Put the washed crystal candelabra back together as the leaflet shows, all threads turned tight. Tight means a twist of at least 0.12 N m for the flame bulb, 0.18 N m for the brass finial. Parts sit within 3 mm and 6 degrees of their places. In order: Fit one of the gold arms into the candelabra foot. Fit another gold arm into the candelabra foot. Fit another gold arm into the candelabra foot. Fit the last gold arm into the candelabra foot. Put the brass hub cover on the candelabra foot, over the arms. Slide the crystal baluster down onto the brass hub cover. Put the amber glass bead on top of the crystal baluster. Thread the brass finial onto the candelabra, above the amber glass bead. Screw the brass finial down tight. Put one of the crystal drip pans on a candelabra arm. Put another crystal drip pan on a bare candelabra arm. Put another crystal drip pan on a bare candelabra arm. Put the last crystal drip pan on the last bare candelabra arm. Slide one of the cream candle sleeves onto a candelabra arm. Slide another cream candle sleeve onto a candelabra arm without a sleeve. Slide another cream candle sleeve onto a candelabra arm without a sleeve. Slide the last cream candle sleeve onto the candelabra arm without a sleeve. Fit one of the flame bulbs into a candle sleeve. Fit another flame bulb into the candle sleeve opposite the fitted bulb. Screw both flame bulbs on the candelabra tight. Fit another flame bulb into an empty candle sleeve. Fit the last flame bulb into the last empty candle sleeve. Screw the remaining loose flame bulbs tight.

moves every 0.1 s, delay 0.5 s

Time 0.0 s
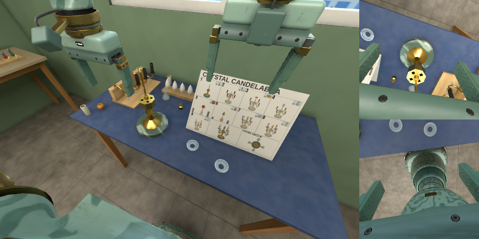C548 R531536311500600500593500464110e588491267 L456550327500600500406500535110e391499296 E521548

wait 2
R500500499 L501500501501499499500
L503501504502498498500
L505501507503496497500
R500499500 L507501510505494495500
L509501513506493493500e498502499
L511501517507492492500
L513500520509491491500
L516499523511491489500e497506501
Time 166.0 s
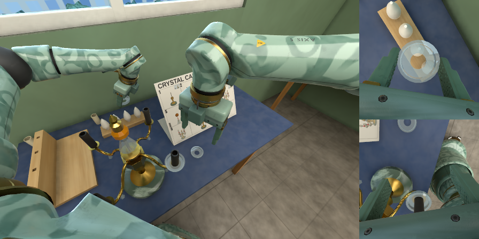C548 R517576310500600500577500436087e584518282 L435594367453588509516499599057e405531320 E521548

R538520465500543499500 L503476446498466500500
R535519462500540500500 L503478450499468501500
R534518462500541500500 L503482460499474501500
R531517464499541500500 L503487473498482500500
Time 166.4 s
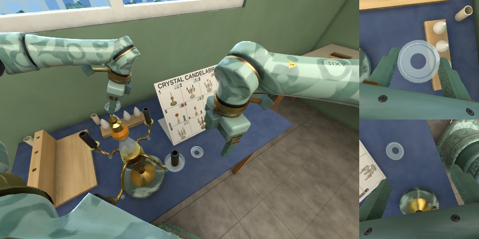C548 R530582307499600500524500403087e597524278 L435584345454588489475499597057e399524315 E521548

R525514471499534500500 L502493485498490500500
R517509480499524500500 L501497493499495500500
R509504489500513499500 L500499497
R503501496
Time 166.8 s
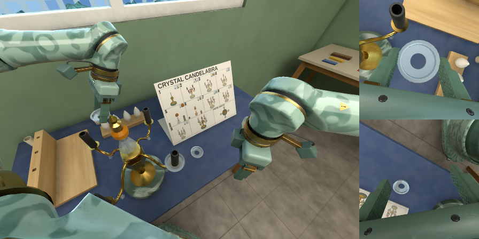C548 R545590293500600501464501407087e613533266 L436575324464588470434499575057e391523309 E521548

hold
R500500500499500500500
hold
R500499500500500500500
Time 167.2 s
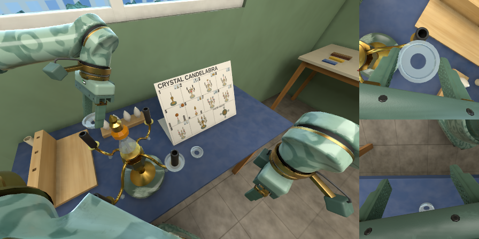C548 R556596281499600500424500435087e623540253 L437571317470588463422500562057e388525307 E521548

hold
hold
L495500494
L490501487
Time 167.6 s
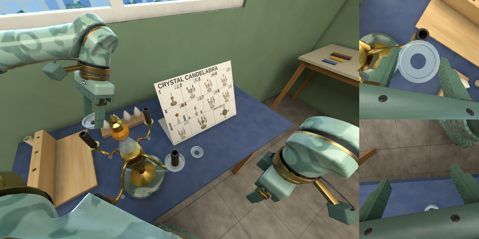C548 R557597280500600500421500438087e624540252 L437571316470588462422500562057e388525307 E521548

R499500499 L486502482
L485503481
L488504486
L493503492
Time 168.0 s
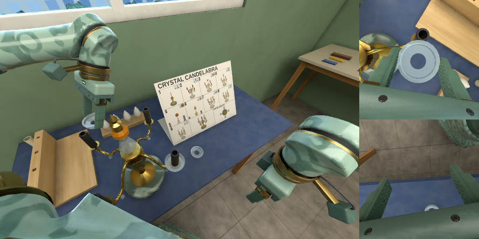C548 R557597280500600500421500438087e624540252 L437571316470588462422500562057e388525307 E521548

L497502496
hold
hold
hold
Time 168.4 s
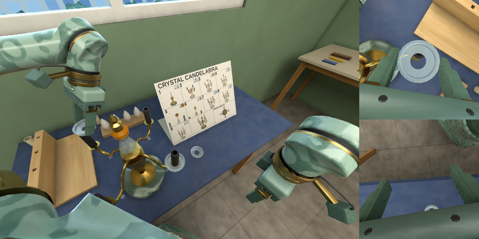C548 R557597280500600500421500438087e624540252 L432572310471588463422500562057e383527301 E521548

hold
L501500501
L501501501
L500503500
